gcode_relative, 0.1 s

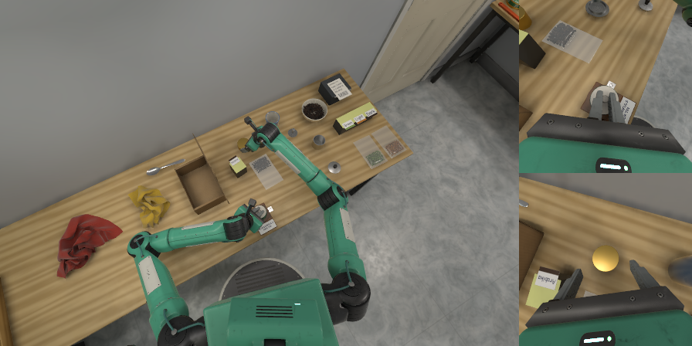R 775 -91 74, 35 35 -87, 70 -71 0, 90. L 439 -63 86, 36 -52 -78, -82 -57 0, 11. Base. Camera 194 -7 1221, 34 -8 -94, -24 -97 0

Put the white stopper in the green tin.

T2 G91 G1 X0.3 Y0.2 Z3.8 A0.0 B0.0 C0.0 S36.4
